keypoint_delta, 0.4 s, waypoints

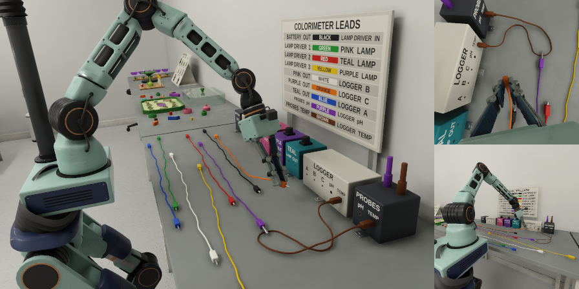R 139 406 841, 27 91 -33, -77 0 -64, 13. Base. Camera 1266, -2 33 94, 100 7 0

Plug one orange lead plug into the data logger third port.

R504496488506500517534500526 B500500500
